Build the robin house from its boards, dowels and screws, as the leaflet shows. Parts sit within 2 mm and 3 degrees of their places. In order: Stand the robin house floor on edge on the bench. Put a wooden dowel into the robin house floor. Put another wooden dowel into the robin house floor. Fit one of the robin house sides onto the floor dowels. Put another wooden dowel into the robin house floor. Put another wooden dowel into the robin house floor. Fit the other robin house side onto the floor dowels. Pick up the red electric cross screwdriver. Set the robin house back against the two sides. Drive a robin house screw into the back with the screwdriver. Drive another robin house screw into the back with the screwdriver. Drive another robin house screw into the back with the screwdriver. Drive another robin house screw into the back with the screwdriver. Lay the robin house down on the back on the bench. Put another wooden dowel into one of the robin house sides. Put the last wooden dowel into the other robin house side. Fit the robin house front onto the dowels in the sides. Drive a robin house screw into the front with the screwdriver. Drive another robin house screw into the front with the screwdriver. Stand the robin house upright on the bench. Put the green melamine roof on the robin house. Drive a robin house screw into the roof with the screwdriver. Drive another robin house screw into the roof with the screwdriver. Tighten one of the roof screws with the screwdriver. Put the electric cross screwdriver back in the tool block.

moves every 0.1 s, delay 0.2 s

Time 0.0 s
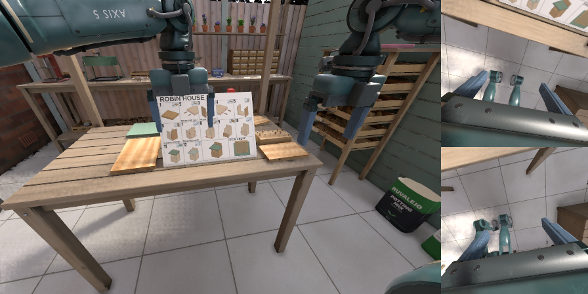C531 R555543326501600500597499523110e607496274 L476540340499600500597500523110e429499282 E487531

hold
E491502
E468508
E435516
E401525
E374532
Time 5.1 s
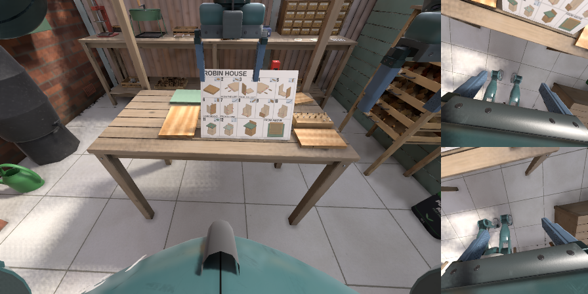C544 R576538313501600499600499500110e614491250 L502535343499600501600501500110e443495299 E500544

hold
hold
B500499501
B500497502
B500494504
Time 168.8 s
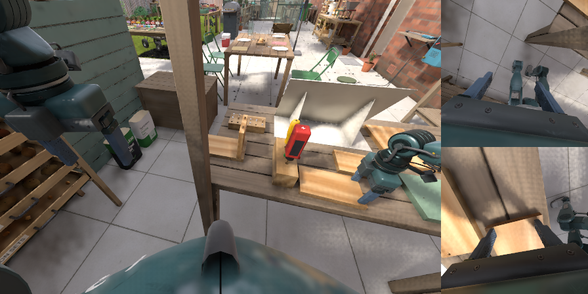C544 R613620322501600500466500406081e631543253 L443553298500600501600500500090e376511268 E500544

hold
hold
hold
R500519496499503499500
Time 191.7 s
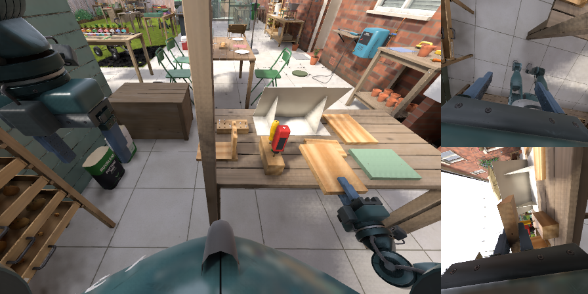C544 R587603321499500600500600500018e631550235 L443551298500600500600500500090e375511267 E500544

R500483500e499484499 L499483500e499481500
R500488500e499490498 L499488500e499484500
hold
hold
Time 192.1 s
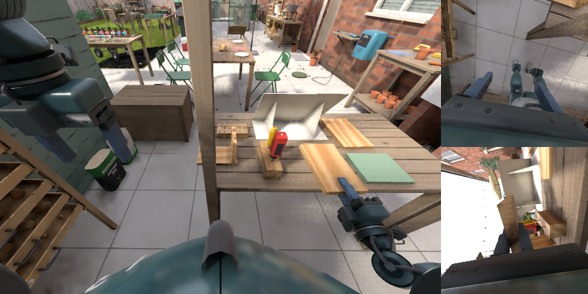C544 R587604321499501600500600499018e631550235 L443552298500600500600500500090e375511267 E500544

hold
hold
hold
hold
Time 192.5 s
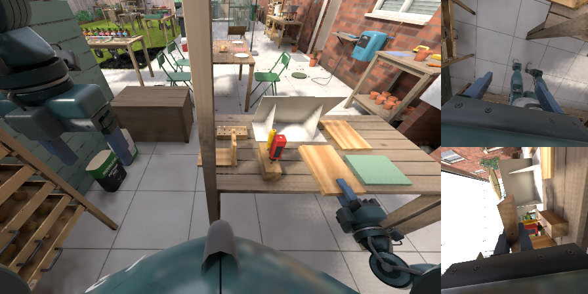C544 R587605321499500600500600500018e631552235 L443553298500600500600500500090e375511267 E500544

B500501499
B500502497
B500504495
B501506493
B501508491
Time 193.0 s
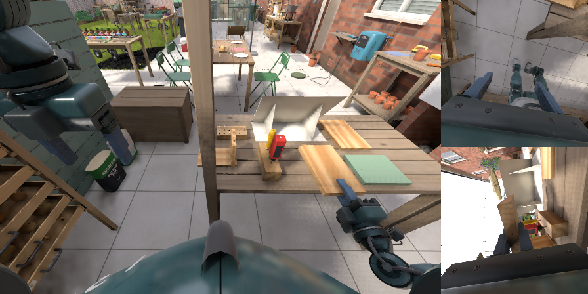C544 R587605321499500600500600500018e631552235 L443553298500600500600500500090e375511267 E500544

L500500500 B501509489
B500511487
B501513485
B501514483
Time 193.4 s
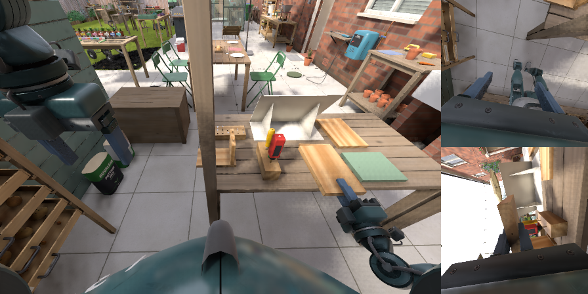C544 R587605321499500600500600500018e632552235 L443553298500600500600500500090e375511266 E500544

B501515481
B501517480
B501519478
B502520476
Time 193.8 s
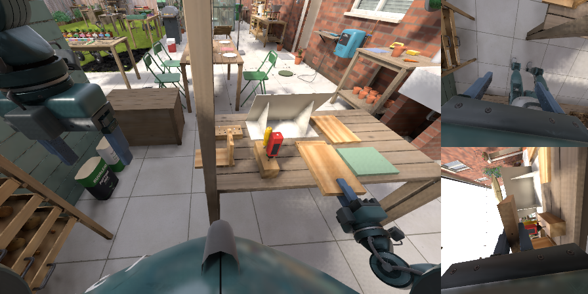C544 R587605321499500600500600500018e632552236 L443553298500600500600500500090e376511266 E500544

B502521474
L500500500 B502523473
B502524472
B502526470
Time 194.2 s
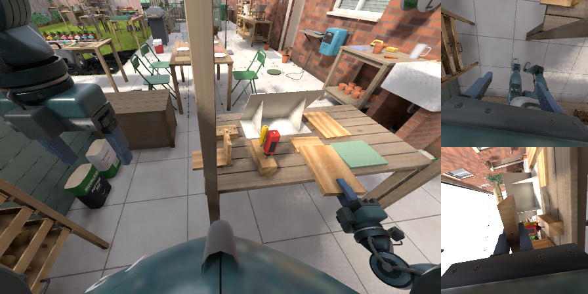C544 R587605321499500600500600500018e632552236 L443553298500600500600500500090e376511266 E500544

B502527467
B502529466
B502530464
B503531463
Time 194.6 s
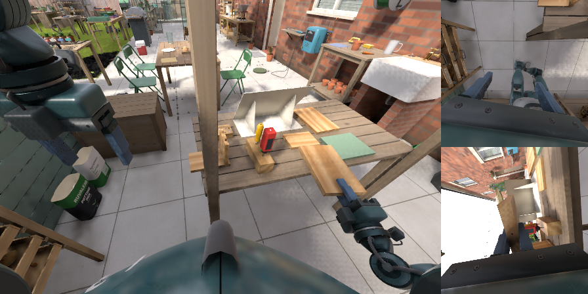C544 R587605321499500600500600500018e632552236 L443553298500600500600500500090e376511265 E500544

B503532462
B503533461
B503533460
B503534459
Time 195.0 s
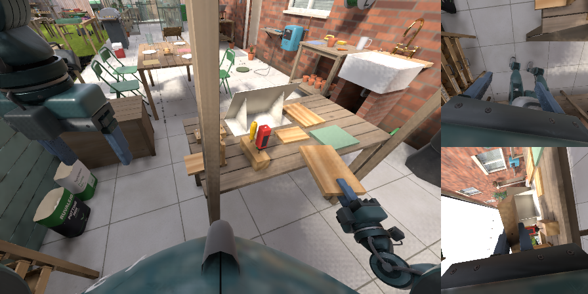C544 R587605321499500600500600500018e633552237 L443553298500600500600500500090e376511265 E500544

B503535458
B504537456
B504538455
B504538454
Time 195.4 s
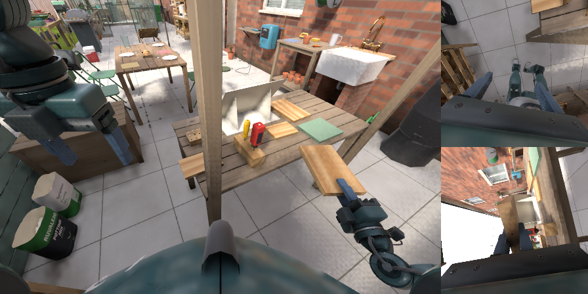C544 R587605321499500600500600500018e633552237 L443553298500600500600500500090e376511265 E500544

B503539454
B504539453
B504540452
B504540452
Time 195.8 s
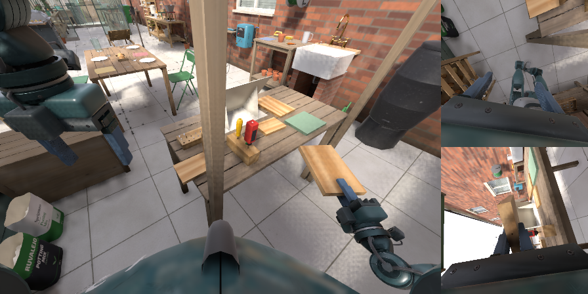C544 R587605321499500600500600500018e633552237 L443553298500600500600500500090e376511265 E500544

B504541452
B504542450
B504542450
B504542450
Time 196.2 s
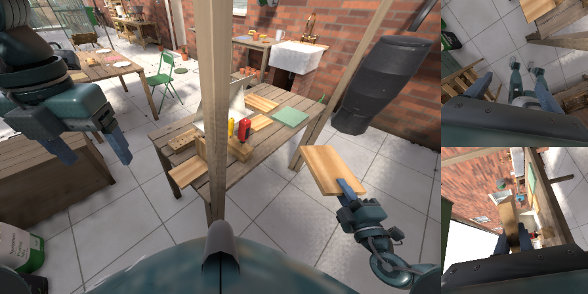C544 R587605321499500600500600500018e633552237 L443553298500600500600500500090e376511265 E500544

B504542450
B504542449
B504542450
B505542449
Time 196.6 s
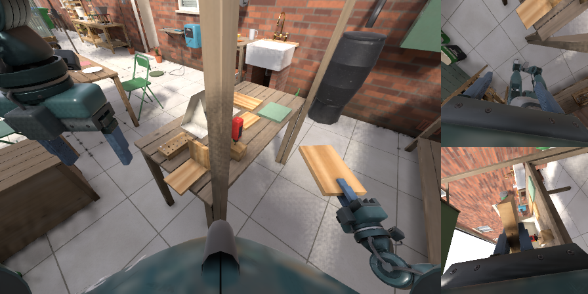C544 R587605321499500600500600500018e633552237 L443553298500600500600500500090e376511265 E500544

B505543449
B504542449
B504542450
B504542450
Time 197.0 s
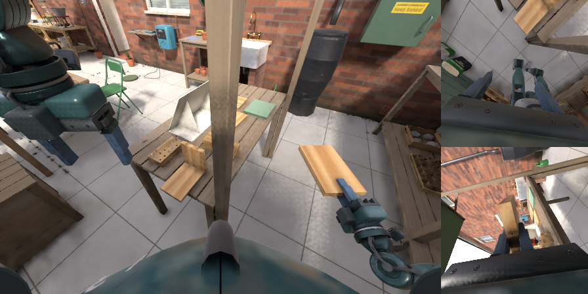C544 R587605321499500600500600500018e633552237 L443553298500600500600500500090e377511265 E500544

B504541452
B504540452
B504541451
B504540452
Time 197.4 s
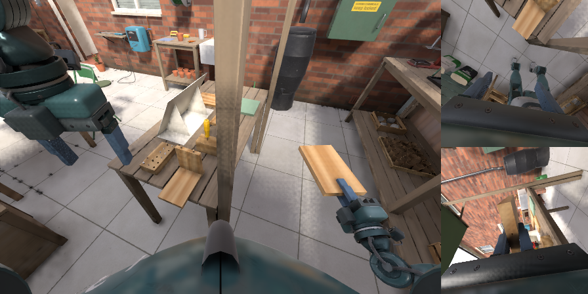C544 R587605321499500600500600500018e633552237 L443553298500600500600500500090e377511265 E500544

B504539453
B504539453
B503538455
B503538455
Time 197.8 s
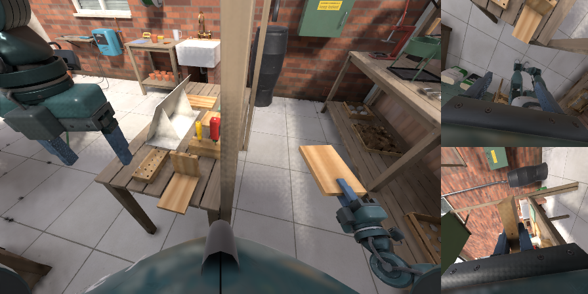C544 R587605321499500600500600500018e633552237 L443553298500600500600500500090e376511265 E500544

B503536457
B504535458
B503534459
B503534459
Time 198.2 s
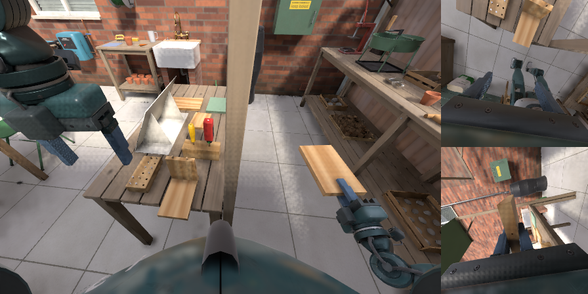C544 R587605321499500600500600500018e633552237 L443553298500600500600500500090e376511265 E500544

B503533461
B503532462
B503530464
B502529465
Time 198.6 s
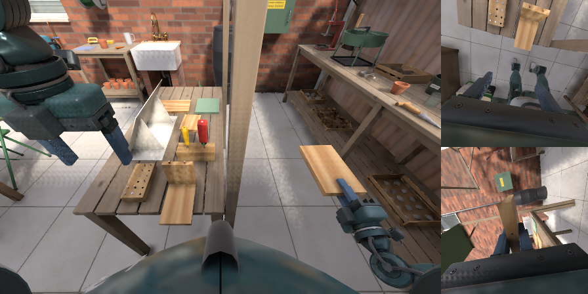C544 R587605321499500600500600500018e633552237 L443553298500600500600500500090e376511265 E500544

B502528466
B502527468
B502526470
B502524471
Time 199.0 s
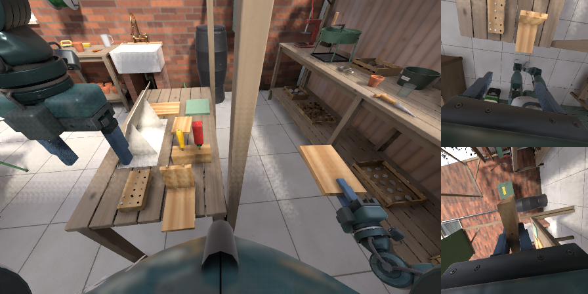C544 R587605321499500600500600500018e632552236 L443553298500600500600500500090e376511266 E500544

B502523472
B502521475
B501520477
B501519478
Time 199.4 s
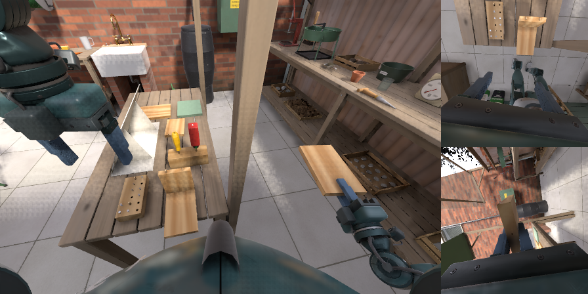C544 R587605321499500600500600500018e632552236 L443553298500600500600500500090e376511266 E500544

B501517479
B501515482
B501514483
B501513485
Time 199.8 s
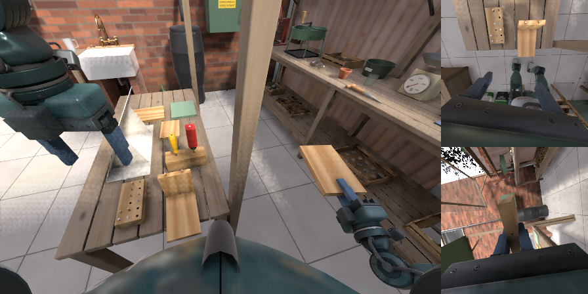C544 R587605321499500600500600500018e632552236 L443553298500600500600500500090e376511266 E500544

B501511487
B501509490
B501507491
B500505493
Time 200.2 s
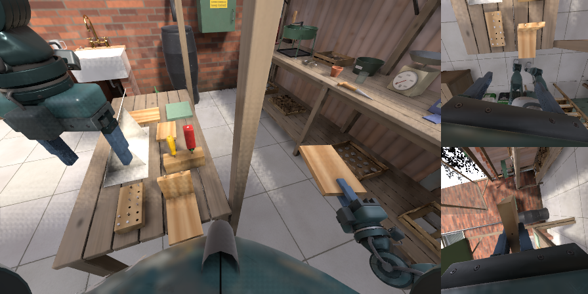C544 R587605321499500600500600500018e632552235 L443553298500600500600500500090e375511267 E500544

B500504495
hold
B499502499
B496504497
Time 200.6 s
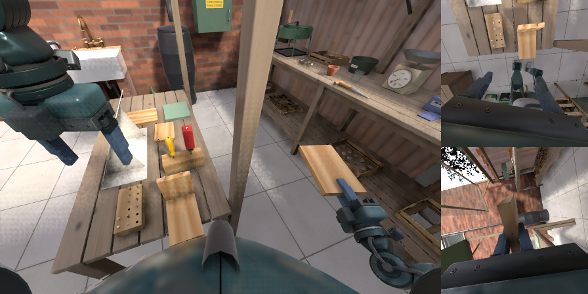C544 R587605321499500600500600500018e631552235 L443553298500600500600500500090e375511267 E500544

B490510493
B483516489
B477522486
B472527483
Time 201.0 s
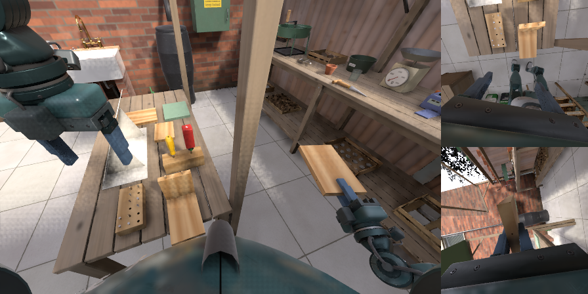C544 R587605321499501600500600499018e631552236 L443553298500600500600500500090e375511267 E500544

B468531480
B465534477
B463537476
B463537476
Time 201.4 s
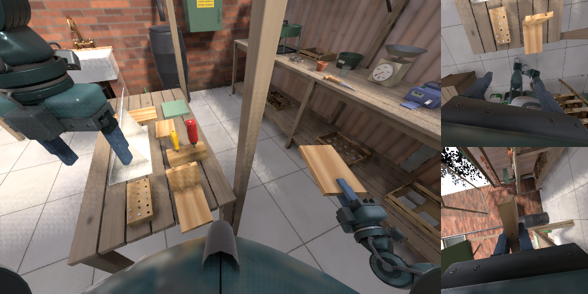C544 R587605321499501600500600499018e633552238 L443553298500600500600500500090e376511268 E500544

B463537476
B464536476
B466534478
B469530480
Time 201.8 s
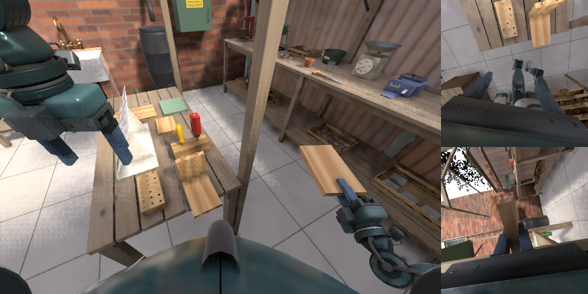C544 R587605321499500600500600500018e633552238 L443553298500600500600500500090e376511268 E500544

B474524484
B479520487
B486514491
B492508494
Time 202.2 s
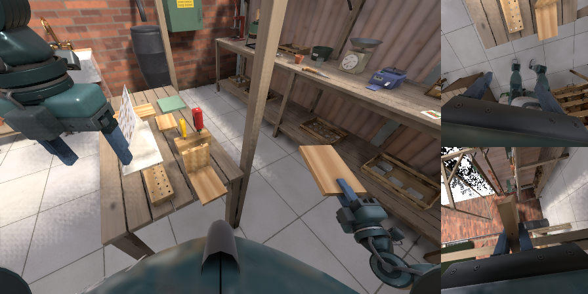C544 R587605321499500600500600500018e632552237 L443553298500600500600500500090e376511268 E500544

hold
hold
hold
hold
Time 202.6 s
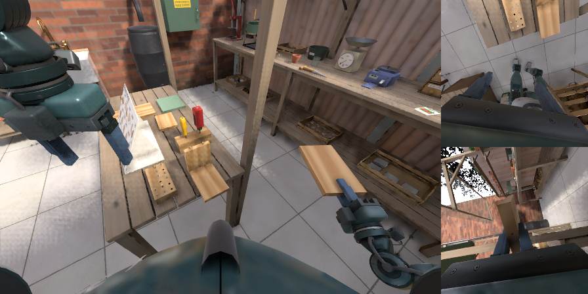C544 R587605321499500600500600500018e631552235 L443553298500600500600500500090e375511267 E500544

hold
hold
hold
Re500498507
hold
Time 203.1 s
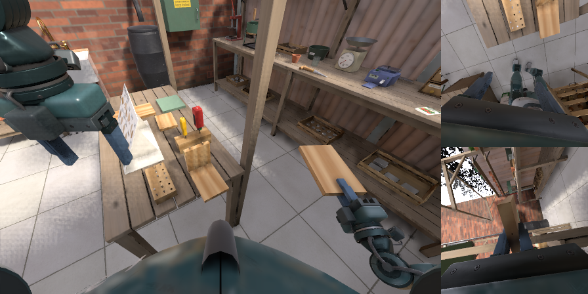C544 R587605321499500600500600500018e631552235 L443553298500600500600500500090e375511267 E500544

hold
Re501497504
hold
hold
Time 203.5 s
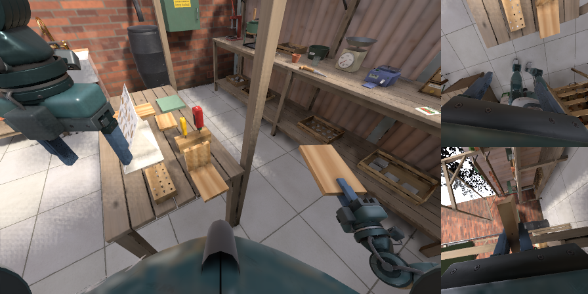C544 R587605321499500600500600500018e631551236 L443553298500600500600500500090e375511267 E500544

Re500498505
hold
hold
Re500499505
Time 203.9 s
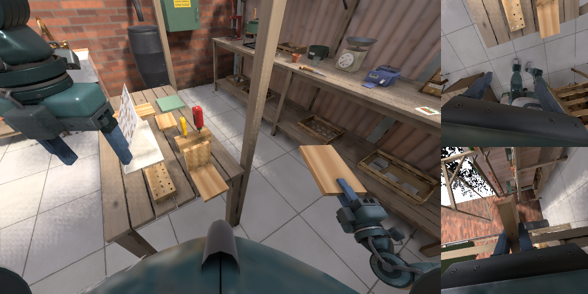C544 R587605320499501600500600499018e631550238 L443553298500600500600500500090e375511267 E500544

hold
hold
hold
hold
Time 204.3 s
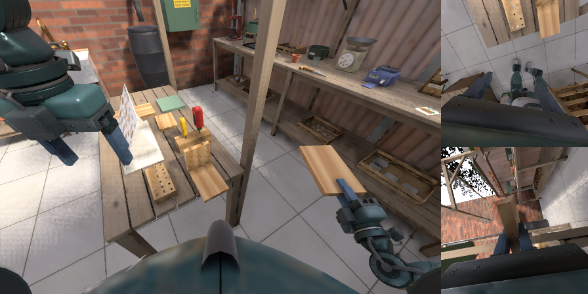C544 R587605321499500600500600500018e631549240 L443553298500600500600500500090e375511267 E500544

R500499504
R500499509
R500499516
R500499522
